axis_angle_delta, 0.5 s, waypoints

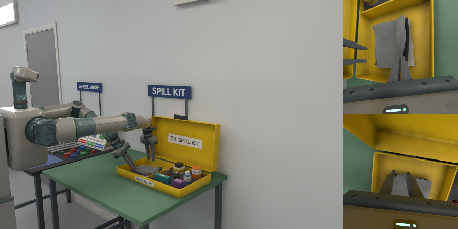R 827 -156 72, 14 0 -99, 2 -100 0, 36. L 680 -136 47, 37 -39 -84, -93 -16 -34, 4. Base. Camera -503 -1559 697, 73 66 -16, 67 -74 -1

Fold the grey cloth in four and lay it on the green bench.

right position: -2.4 -5.2 1.8; rotation: -0.01 -0.17 0.99 18.4
left position: 0.2 -0.1 0.5; rotation: 0.98 -0.02 0.21 0.1; gripper: 0.6
base: 0.0 0.0 0.0
